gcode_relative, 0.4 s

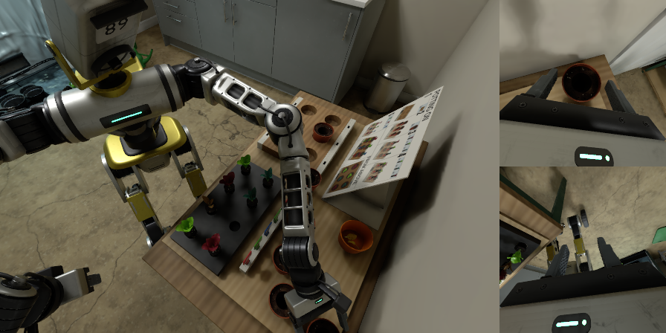R 403 -220 174, -34 2 -94, -6 -100 0, 54. L 727 203 95, 71 -5 -70, -7 -100 0, 90. Base. Camera 669 50 748, -52 28 -81, 48 88 0

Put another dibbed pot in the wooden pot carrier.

T2 G91 G1 X12.2 Y-0.2 Z-20.3 A0.0 B0.1 C0.0 S89.6
